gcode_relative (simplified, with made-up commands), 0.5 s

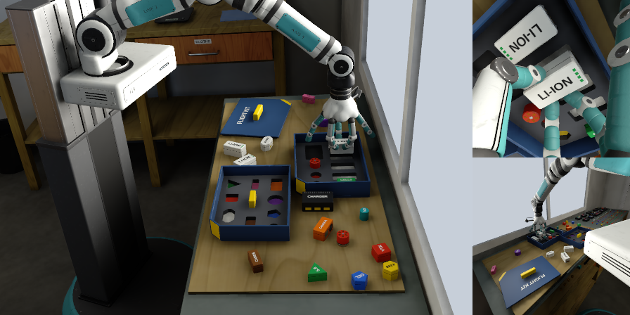R 714 161 880, 0 0 -100, 33 -94 0, 30, tips 0 -23 146, 98 -32 141, 13 19 146, -13 19 145, -89 -29 145. Base. Camera 1053 -1244 1708, -37 77 -52, 92 39 -8

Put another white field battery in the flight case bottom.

G91 G1 X0.4 Y-0.2 Z-7.9 A0.5 B-0.3 C-0.5 S15.4
M100 (middle) 1.3 -0.4 0.0
M100 (ring) -1.2 -0.3 0.0
